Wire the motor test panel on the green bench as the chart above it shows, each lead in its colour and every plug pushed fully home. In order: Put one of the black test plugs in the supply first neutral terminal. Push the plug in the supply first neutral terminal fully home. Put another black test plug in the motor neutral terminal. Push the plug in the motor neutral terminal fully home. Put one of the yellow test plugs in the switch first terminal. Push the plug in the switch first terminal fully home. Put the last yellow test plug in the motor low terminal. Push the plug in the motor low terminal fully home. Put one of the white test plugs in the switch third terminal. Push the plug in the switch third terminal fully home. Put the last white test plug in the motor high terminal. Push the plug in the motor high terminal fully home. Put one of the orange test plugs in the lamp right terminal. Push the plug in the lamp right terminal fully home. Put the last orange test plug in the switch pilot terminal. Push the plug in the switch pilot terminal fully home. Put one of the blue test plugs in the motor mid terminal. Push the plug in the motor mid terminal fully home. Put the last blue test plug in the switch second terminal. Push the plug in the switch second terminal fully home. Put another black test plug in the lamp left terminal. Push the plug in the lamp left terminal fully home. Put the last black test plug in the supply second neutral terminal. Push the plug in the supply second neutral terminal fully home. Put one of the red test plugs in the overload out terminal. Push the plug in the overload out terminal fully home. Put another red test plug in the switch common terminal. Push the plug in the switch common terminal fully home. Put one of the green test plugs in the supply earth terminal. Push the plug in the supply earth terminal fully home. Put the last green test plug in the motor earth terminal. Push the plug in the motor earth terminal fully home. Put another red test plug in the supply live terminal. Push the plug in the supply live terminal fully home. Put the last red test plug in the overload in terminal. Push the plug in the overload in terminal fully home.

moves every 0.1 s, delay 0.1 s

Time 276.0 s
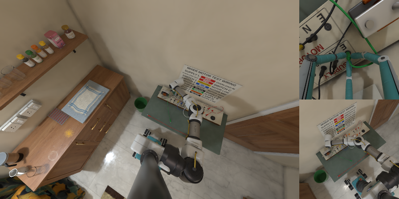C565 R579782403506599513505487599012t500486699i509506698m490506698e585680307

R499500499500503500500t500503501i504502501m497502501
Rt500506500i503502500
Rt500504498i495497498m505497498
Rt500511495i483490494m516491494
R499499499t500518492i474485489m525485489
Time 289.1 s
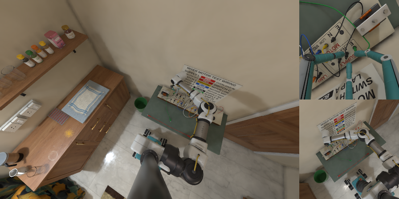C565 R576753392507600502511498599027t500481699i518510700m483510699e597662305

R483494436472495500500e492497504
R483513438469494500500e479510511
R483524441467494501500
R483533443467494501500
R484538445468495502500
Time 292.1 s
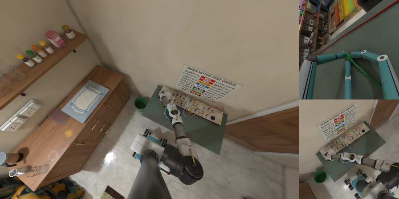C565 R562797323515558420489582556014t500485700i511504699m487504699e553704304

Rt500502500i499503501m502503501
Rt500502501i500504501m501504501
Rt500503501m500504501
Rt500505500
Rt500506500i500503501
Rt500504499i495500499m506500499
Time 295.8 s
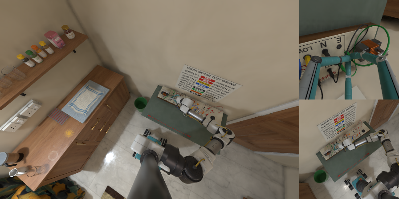C565 R569775383470576557464436567000t500500696i508503698m491502698e629687265

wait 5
R499499500
hold
hold
R498498500
R498498501497500498500
R498496502491500495500
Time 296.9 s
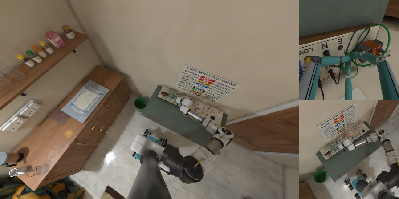C565 R569776383470576557464436567000t500500696i508503698m491502698e629687265

R498496502488500494500
R498498501489500494500
R498501499493500496500
R499503499
R499504499
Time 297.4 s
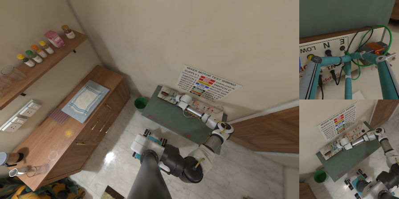C565 R569776383475585547460447575000t500500696i508503698m491502698e626680273

R499506499499500499500
R499506499
R499506499
R499506498
R499506498
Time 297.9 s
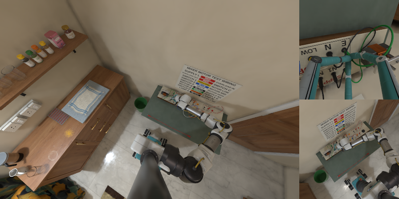C565 R570779383476586545459449576000t500500695i508503698m491502698e625681274

R500506498
hold
hold
R499502499
hold
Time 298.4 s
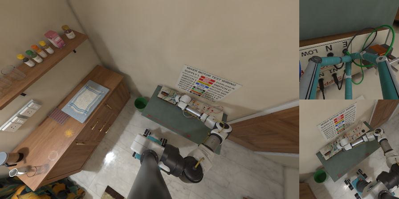C565 R570780383476586546459449575000t500500695i508504698m491503698e625682274

hold
R499501500t500510496i477488489m523489489
R498500500t500499500i489494495m512495495
Rt500488504i502502500m499503500
Rt500483504i506505501m494505501
Rt500483504i507506501m493507501
R498499500499500499500t500489502i507505502m494505502
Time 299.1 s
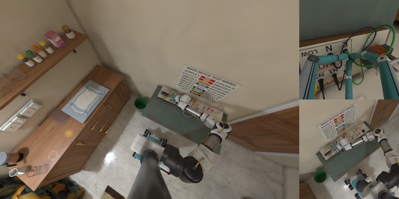C565 R570780383476586545459449576012t500487699i511506699m489506699e625682274

R497498502493501496500t500493502i502501501m498502501
R496498505486501491500t500496501
R493498509479501487500m501499500
R492499510475500484500t500501500e450474560
R492498509475500484500
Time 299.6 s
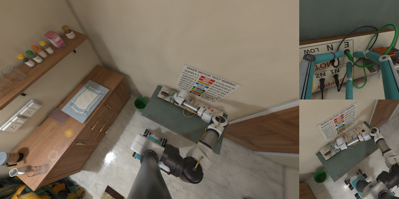C565 R569781384486595529456468584024t500479700i515509700m485509700e619678284

R493497507478501485500t500504500i497498500m503498500
R494498504485501490500t500507499i495497500m505497500
Rt500507499i495497500
Rt500507500i495497500m505497500
Rt500505500i495497500m505497500
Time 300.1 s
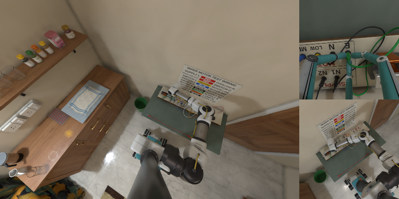C565 R569782384502600505453497588011t500487700i510506700m490506700e600672301

Rt500501500i495497500m501499500
Rt500507498i492496497m508495497
Rt500516494i482490491m518489491
Rt500519493i478488489m523487489
Ri479488490m522487490
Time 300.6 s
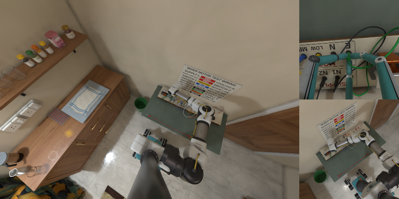C565 R569782384502600505453497588006t500490700i507504700m492505700e600673302

hold
R499500499
R499501499
R499502499
Rt500518493i478487489m523486489
R499504499t500520492i476485488m525485488
R499505499t500522491i473484486m528483486
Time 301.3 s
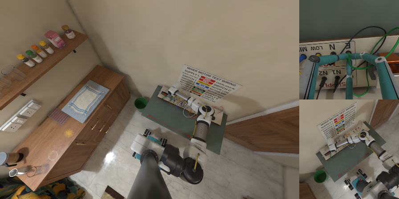C565 R569782384502600505453496588005t500490699i507505700m492505700e599673302

R499507498t500523491i472483485m529482485
R499508498
R500510497
R500512497
R500514497
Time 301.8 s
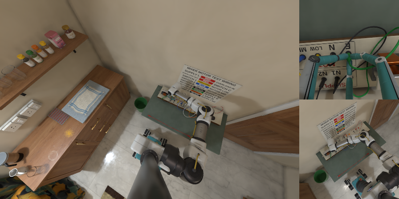C565 R569783385502600506453496588005t500491699i506505699m492506700e599674303

R499514497
R499513497
R499515497
hold
hold
